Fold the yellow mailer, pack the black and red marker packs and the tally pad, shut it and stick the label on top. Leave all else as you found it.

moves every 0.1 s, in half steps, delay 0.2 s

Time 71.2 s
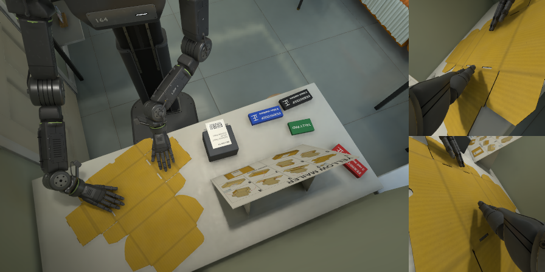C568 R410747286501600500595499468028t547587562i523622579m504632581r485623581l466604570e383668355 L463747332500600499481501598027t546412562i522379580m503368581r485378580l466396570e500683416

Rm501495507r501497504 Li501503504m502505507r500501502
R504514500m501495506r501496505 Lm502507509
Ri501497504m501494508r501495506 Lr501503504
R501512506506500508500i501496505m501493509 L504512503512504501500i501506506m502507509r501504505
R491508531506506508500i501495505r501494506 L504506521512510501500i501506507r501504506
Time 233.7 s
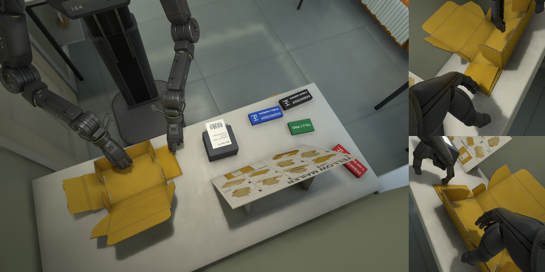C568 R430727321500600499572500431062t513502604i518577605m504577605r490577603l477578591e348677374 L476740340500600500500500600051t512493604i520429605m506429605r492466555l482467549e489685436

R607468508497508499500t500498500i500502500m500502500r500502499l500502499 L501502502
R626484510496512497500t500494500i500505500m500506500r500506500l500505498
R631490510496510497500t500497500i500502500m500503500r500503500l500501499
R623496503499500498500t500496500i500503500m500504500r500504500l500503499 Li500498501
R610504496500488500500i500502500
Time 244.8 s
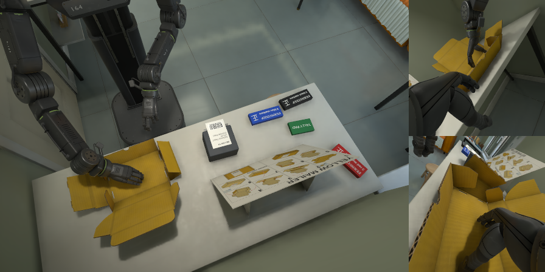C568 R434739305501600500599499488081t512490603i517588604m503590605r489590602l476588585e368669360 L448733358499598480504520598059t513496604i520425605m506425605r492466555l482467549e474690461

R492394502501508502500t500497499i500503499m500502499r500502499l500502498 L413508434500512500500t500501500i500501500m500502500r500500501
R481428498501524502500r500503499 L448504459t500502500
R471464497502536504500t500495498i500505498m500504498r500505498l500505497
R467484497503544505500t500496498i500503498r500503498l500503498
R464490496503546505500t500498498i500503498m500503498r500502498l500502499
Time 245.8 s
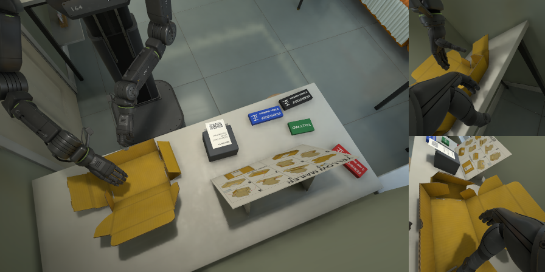C568 R424716303496600503585505448081t513483600i517596600m503597602r489597598l476595581e348666360 L427735342498598480513520597050t513492604i520429605m506429605r492466556l482467550e465690441

R495498487504546504500t500495496i500506496m500505496r500505497l499505495
R507500483504546503500i500505497m500505497r500505497
R512500480504546503500t501496497i500504497m500504497r500504497l499505495
R516502478504544503500m500503498l499505495
R516502478504544503500t500497497i500503497m500504497r500504497l499505495
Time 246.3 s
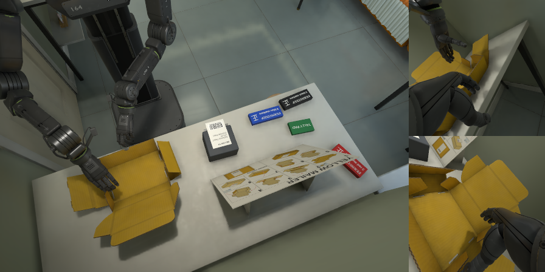C568 R421716300495600508562509422081t512476595i517603596m503603597r489603594l476597579e351668361 L427735342498598480513520597050t513492604i520429605m506429605r492466556l482467550e465690441

R516502478504546503500t500497498r500503498
R516500478504546503500t500497497i500503497m500503497r500504497l499504496
R516500478504546503500t500498498r500502498
R516500478504546503500t500497497i500504497m500503497r500503497l499503496
R516500478504546503500
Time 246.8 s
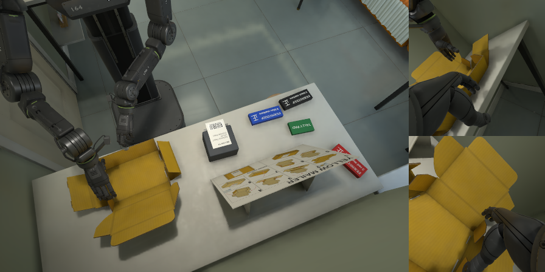C568 R424717294497599513531513406081t512471591i518607592m503608593r489609590l475603573e362669360 L427735342498598480513520597050t513492604i520429605m506429605r492466556l482467550e465690441

R512502485504536503500i500502499
R509500491501522502500
L499498503
hold
R499498503
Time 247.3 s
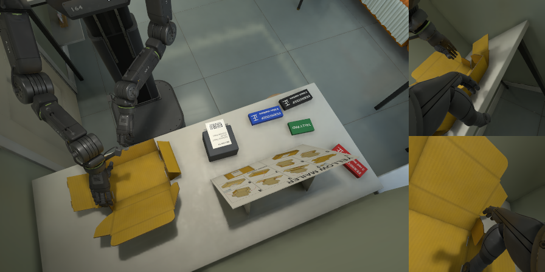C568 R427717291499599516505516401081t512469589i518610589m503611590r489611588l475604571e370668359 L428735342498598480513520597050t513492604i520429605m506429605r492466556l482467550e465690441

hold
hold
hold
L502498504
L502496504
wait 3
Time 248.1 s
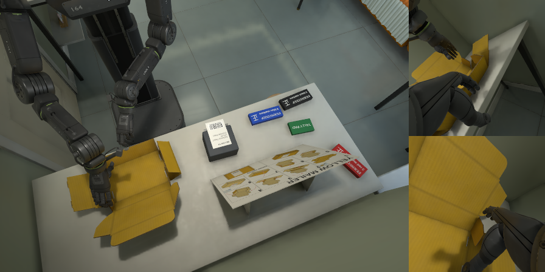C568 R427717290499599515504515401081t512469589i518610590m503611590r489611588l474605571e370668359 L428735343498598480513520597050t513492604i520429605m506429605r492466556l482467550e465690442

R492516497500498500500 L493500490500498500500
R486534494500496500500 L485500479e492494471
R486540494 L485498479e494494471
R491534500 L492498488500498500500e502496481
R496524509
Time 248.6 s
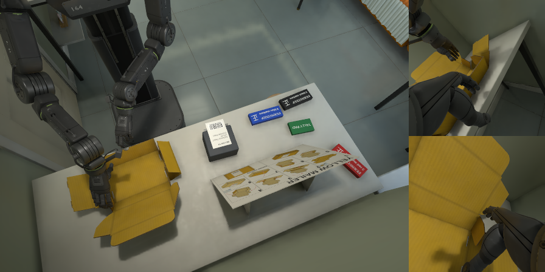C568 R426721290499599516506516401081t512469589i518610590m503611590r489611588l474605571e370668359 L426735340498598480512520597050t513492604i520429605m506429605r492466556l482467550e464689440

R495516516
R493508522 L504498498498500501500
R493502526 L507498492e512496485
R490500530m500500501 L509500487e514496479
R491500531 L508500485
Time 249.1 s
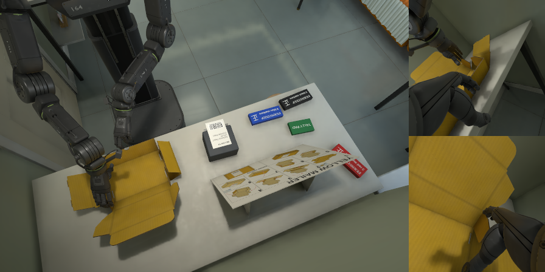C568 R424725292499599515506515401081t512469589i518610590m503611590r489611588l474605571e368671361 L426734339497598479511521597050t513492604i520429605m506429605r492466556l482467550e464689437

R491502531 L508500485
R491504531m500497502 L508498485
R490508530m500496502 L508498485
R490512530m500495503 L506500486m499499500
R489514528 L508500485
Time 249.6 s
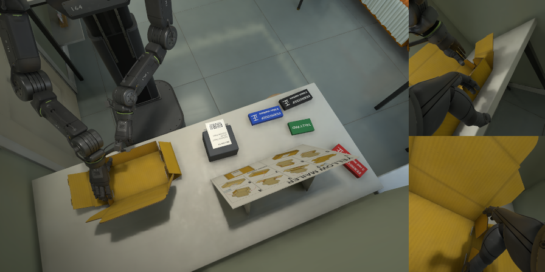C568 R422725298499599514506514401081t512469589i518610590m503614589r489611588l474605571e364673364 L427734335497598479511521597050t513492604i520429605m506429605r492466556l482467550e466688434

R489516528m501494504 L508498485
R492514520m500492505
Rm500491506
Rm500490507
Rm500489507 Lm500499500
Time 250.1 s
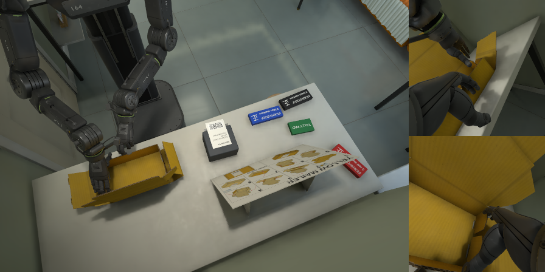C568 R420727303499599513506513401081t512469589i518610590m504615587r489611588l474605570e360675368 L429734333497598479511521597050t513492604i520429605m505429605r492466556l482467550e466687431

Rm500488507
Rm500488507 L500500500
Rm500489507
hold
Rm500493506
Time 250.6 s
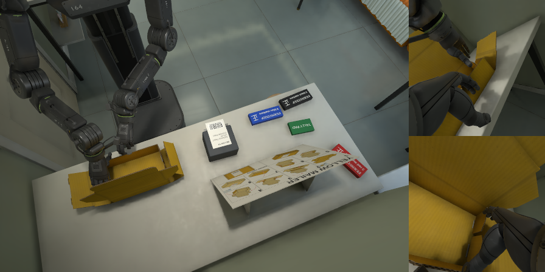C568 R420727303499599513506513401081t512469589i518610590m503609591r489611588l474605570e360675368 L429734333497598479511521597050t513492604i520429605m505429605r492466556l482467550e466687431

R500512504501500502500
R500520504491502500500m500494505 Lm501499500
R501528506481502498500
R501532506475502499500m500495504e491514522
R501530506478502500500 L499500503
R500522504488502499500m500495503 L496500511
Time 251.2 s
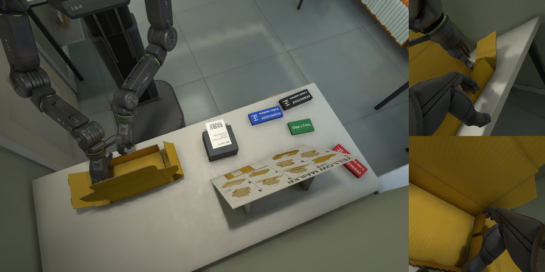C568 R420728302500600502505502400081t512469589i518610590m503609592r489611588l474605570e359677371 L429734333497598479511521597051t513492604i520429605m506429605r492466556l482467550e466687431

R501516502 L502498521
Rt501500500m500495502 L518496531502502499500m499501500
L546494537
Rm501496502 L578490543504502500500
Rt502500501 L600486548506504499500
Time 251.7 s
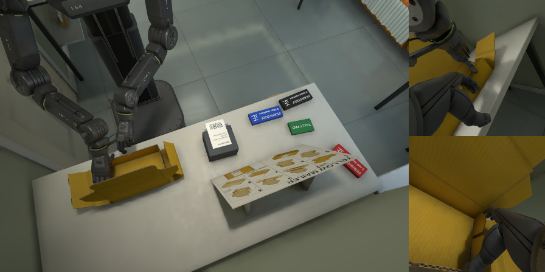C568 R421730303500600494504494400081t512469588i518610590m503610592r489611588l474605570e358678372 L430734336498598480512521597051t513492604i520429605m505428605r492466556l482467550e469688435

L611484551506504499500
L613482550506504499500
Rm501496502 L614484552506504499500e607472547
Rm501497502 L612482544506506499500
L613482533506512499500
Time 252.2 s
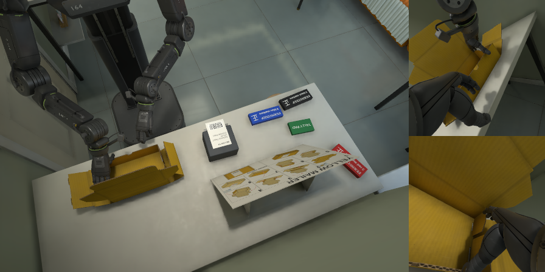C568 R421730303500600495504495400081t512468589i518610590m503610591r489611588l474605570e358678372 L452731347498599483514517598050t513492604i520429605m505429605r492466556l482467550e490686446

Rt502501501 L609478508506520499500
L608476479506530499500
Rt503501500 L599474452504536500500
Rm500496503 L584478435501540502500
L559482425496540504500
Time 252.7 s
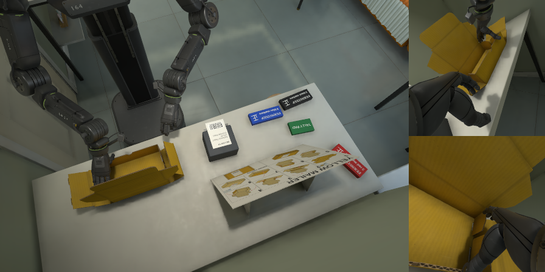C568 R421730303500600495504495400081t512469589i518610590m504611591r489611588l474605570e358678372 L473727351497599487525513596050t513492604i520429605m505429605r492466556l482467550e509677447

L533488418488538506500
Rt503501501 L512492427486532507500
L501496453489520505500
hold
Rt504501502
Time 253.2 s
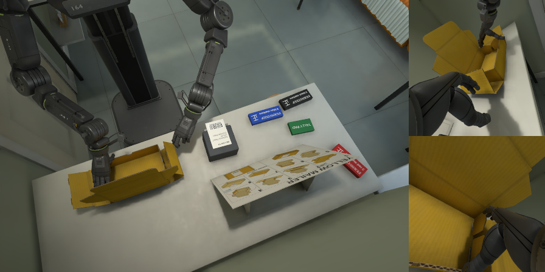C568 R421730303500600494504494400081t512469588i518610590m503611591r489611588l474605570e358678372 L486724334490598484553519583050t513492604i520429605m505429605r492466556l482467550e518665428

Rm500495503
hold
L500500500
Rm500494503 L499500498498500501500
L491502496494500505500
L485504492487500509500
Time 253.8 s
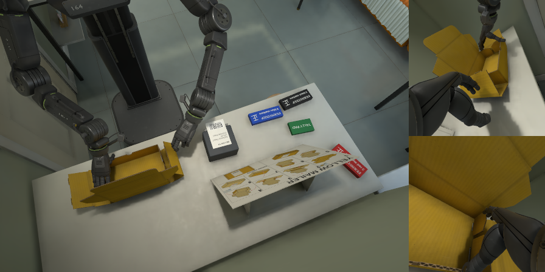C568 R421730303500600495505495400081t513469589i518610590m503612590r489611588l474605570e358678372 L485723333489598483554521581050t513492604i520429605m505429605r492466556l482467550e517665428

L479506490483500511500
L477506489481500512500t500502500i500498500m500498500
L471504488483504511500
Rt503500500m500493504 L468504489485508510500t500502500
L464504487485510510500
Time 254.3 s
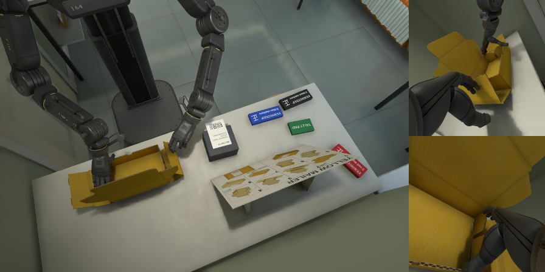C568 R421730303500600495505495400081t513469589i518610590m503611590r489611588l474605570e358678372 L482724331482595473553532579052t513493604i520428605m505428605r492466556l482467550e515668429

L463506485485510510500t500500501m500501500
L464506482487510509500t500499500
L463506480490508507500t500498500i500501500m500502500
L465506480496506504500t500495500i500503500m500502500r500500499
L465504480500506500500t501489499i500507500m500505499r500500497l500500498
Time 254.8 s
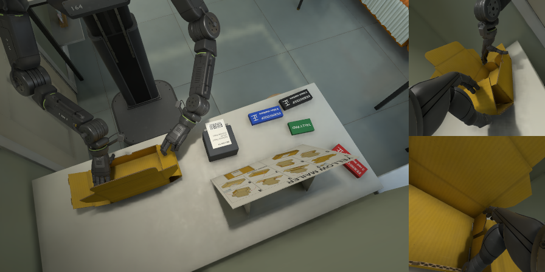C568 R421730303500600494505494400081t513469589i518610590m503611591r489611588l474605570e358678372 L473725327472589464555545570052t513493605i520428605m505428605r492466556l482467550e506674427

L462502479506506495500t502481499i499509500m500508499
Rm501494504 L458502479512506492500t504474497i499510499m500510498r500500497l501500498
L454500476512508489500t505497501i500497500m500498501r500500502l500500501
Rt506500500 L454502476512508492500t508502500r500500502
L464506482508506494500t510504501
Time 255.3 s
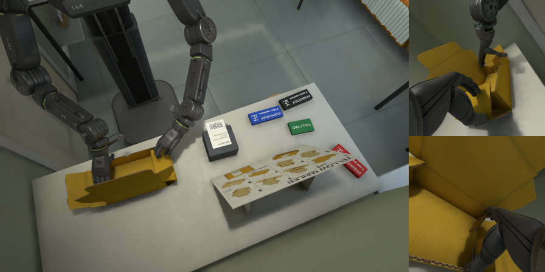C568 R421730303500600494505494400081t510469589i518610590m503610591r489611588l474605570e358678372 L467724323475592470560539569036t506486604i519438605m505437604r492467553l482467548e504672420

Rt506500500 Lt513498501r500500501l500500501
Rt506500500m501495503 L486512498501502502500t515493501
Rt506500500 Lt517490501
Rm501495502 Lt518488501
Rt506500500 Lt520487501
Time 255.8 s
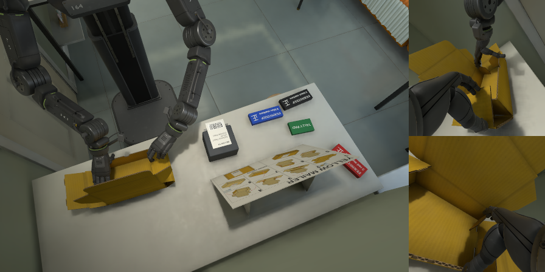C568 R421730303500600494505494400081t512469589i518610590m503610591r489611588l474605570e358678372 L464724321478594474564534569054t504498603i520431605m505431605r492467555l482467549e503670416

Rt506500500 Lt520485500
Lt521484500
Rm502496503 Lt521482499
Rt503500500m501498502 Lt511488498
Rt497500500m500503498 Lt494502501
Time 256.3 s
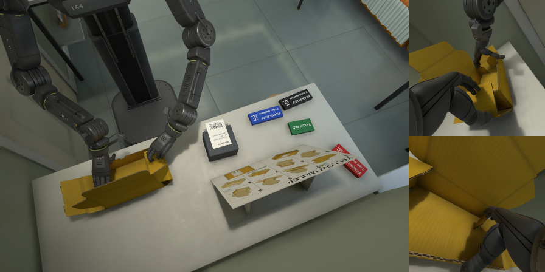C568 R421732303500600495504495400081t517469589i518610590m504606593r489611588l474605570e358678373 L462725321477594475564534568041t524485604i520430605m505431605r492467555l482467550e502671415

Rt495500500m499504497 Lt494507502
Rm499503498 Lt489508501
Lt492505500
hold
hold
